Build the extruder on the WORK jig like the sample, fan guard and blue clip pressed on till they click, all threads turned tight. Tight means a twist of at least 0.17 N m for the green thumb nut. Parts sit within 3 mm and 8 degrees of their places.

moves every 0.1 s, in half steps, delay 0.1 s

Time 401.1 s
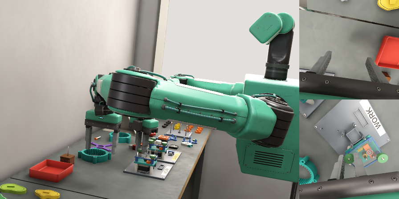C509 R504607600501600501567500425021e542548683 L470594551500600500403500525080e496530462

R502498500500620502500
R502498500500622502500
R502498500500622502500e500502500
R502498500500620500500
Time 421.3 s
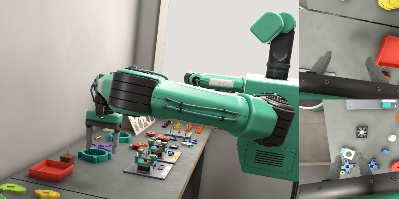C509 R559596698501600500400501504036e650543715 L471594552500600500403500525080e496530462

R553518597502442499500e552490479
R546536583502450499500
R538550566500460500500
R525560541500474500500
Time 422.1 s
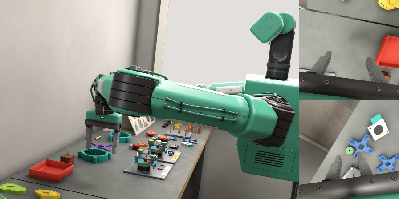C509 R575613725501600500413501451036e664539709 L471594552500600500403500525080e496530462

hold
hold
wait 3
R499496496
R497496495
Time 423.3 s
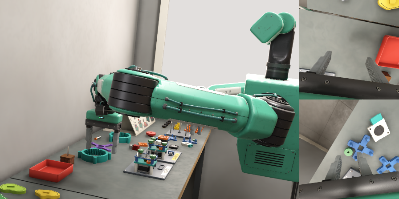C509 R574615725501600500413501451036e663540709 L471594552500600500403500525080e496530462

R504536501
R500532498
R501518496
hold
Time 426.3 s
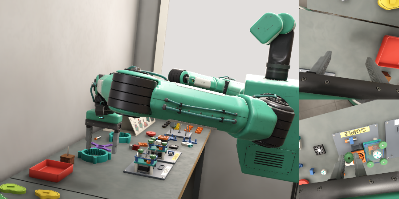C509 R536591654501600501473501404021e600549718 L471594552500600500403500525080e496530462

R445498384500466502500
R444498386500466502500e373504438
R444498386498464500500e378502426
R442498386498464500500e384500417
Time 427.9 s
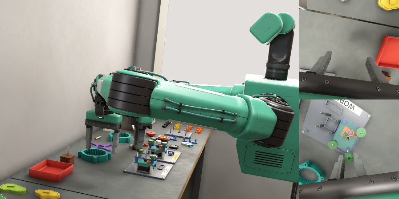C509 R501600589501600501543500410021e535556672 L471594551500600500403500525080e496530462

hold
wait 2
R504498501
R506498501
hold
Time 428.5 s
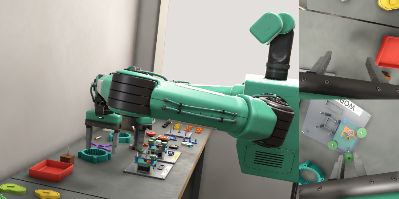C509 R501601589501600501543500410021e535556673 L471594551500600500403500525080e496530462

R503500503
hold
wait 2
R502500500
R502502500
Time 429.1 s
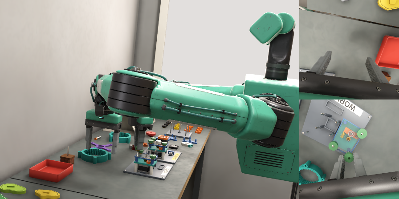C509 R501601589501600501543500410021e535556673 L471594551500600500403500525080e496530462

R501506502
R501510502
R502510500
R502510500
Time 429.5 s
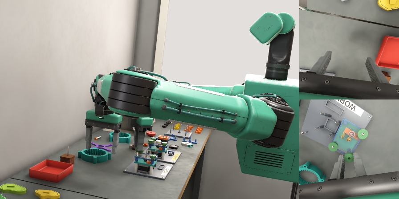C509 R501602589501600501543500410021e536557673 L471594551500600500403500525080e496530462

R502510500
R502510500
R502508500
R502504500
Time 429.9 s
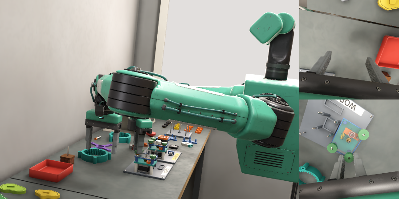C509 R501605589501600501543500410021e536558673 L471594551500600500403500525080e496530462

hold
hold
R504500501500548502500
R504500501500598502500
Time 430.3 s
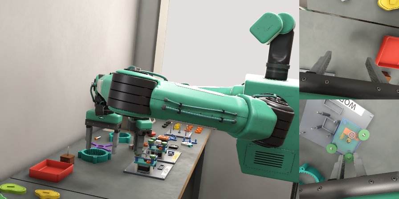C509 R501606589501600501540500408021e536558673 L471594551500600500403500525080e496530462

R504500501500618500500
R504500501500620498500
R504500501500620500500
R504500501502618500500
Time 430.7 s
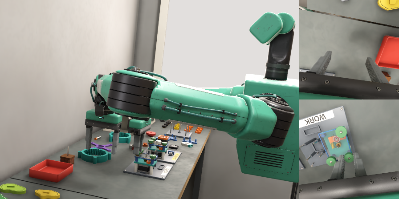C509 R501606589501600500456501410021e536561673 L471594551500600500403500525080e496530462

R504498501500618500500
R504498501500620500500
R504498501500618500500
R504500501500618500500e499494498
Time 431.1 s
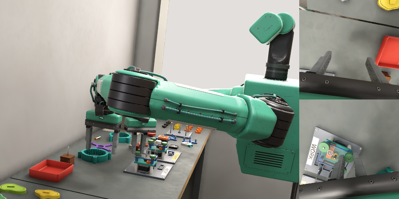C509 R501606589501600500403501476021e536563673 L471594551500600500403500525080e496530462

R504500501500618500500e499482504
R504500501500620500500
R504500501500620500500
R504500501500618500500
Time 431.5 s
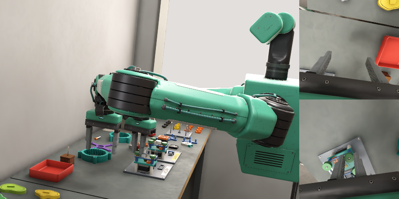C509 R501606589501600500419500559021e536562673 L471594551500600500403500525080e496530462

R504498501500618498500
R504500499500618498500e497496495
R504500499502620500500e496482499
R504500499502618500500
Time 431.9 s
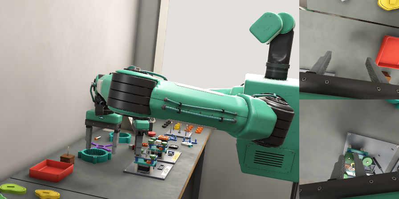C509 R501606589501600500494500600021e536563672 L471594551500600500403500525080e496530462

R504498499500618500500
R504498499500618500500
R504498499500620500500
R504498499500620500500
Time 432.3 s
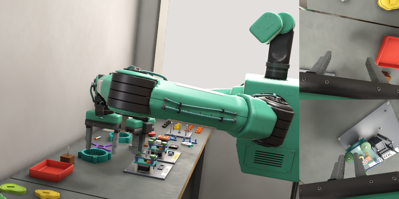C509 R501606589501600501573499568021e536563672 L471594551500600500403500525080e496530462

R504498499500618500500
R504498499500610500510
R504498499500570500507
hold
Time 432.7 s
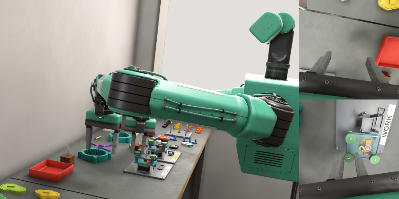C509 R501606589501600501600499494030e537567672 L471594551500600500403500525080e496530462

hold
R500500500500492500500
R502500500500450500500
R502498500500404500500
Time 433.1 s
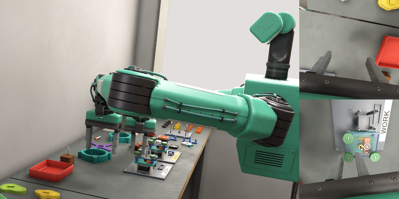C509 R501606589501600501600499495028e537567671 L471594551500600500403500525080e496530462

R502496500498384500500
R501498502498380500500
R501500502500380500500
R502498500500378500500
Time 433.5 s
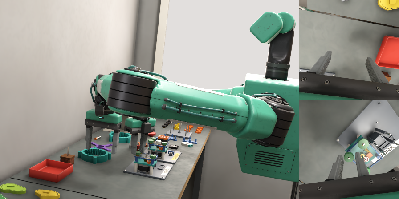C509 R501606589501600500570499572028e537564672 L471594551500600500403500525080e496530462

R502498500500378500500
R502498500500380500500
R502498500498380500500
R502498500498378500500
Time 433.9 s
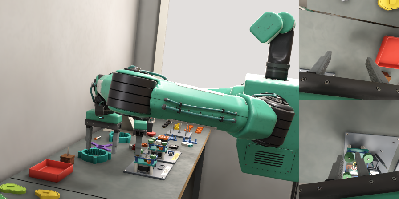C509 R501606589501600501487499599028e536561673 L471594551500600500403500525080e496530462

R502498500500378500500
R502498500500380500500
R502498500498380500500
R504498501498380500500
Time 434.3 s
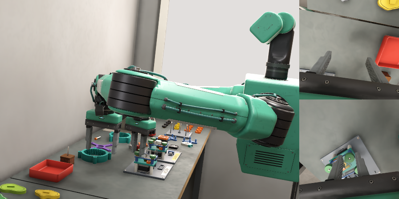C509 R501606589501600501415500552028e536559673 L471594551500600500403500525080e496530462

R504498501500378500500
R502498500500378500500
R502498500498378500500
R502500500498378500500
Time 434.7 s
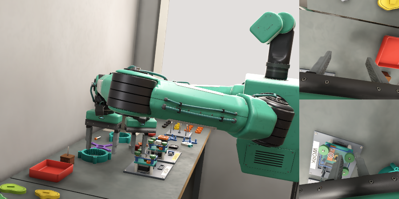C509 R501606589501600501406501466028e536556673 L471594551500600500403500525080e496530462

R502500500500380500500
R502498500500378500500
R502498500500380500500
R502498500500380500500
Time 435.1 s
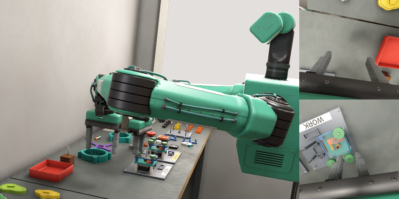C509 R501606589501600501468501405028e536555674 L471594551500600500403500525080e496530462

R502498500500378500500
R502498500500378500500
R502498500500380500500
R502498500500386498489
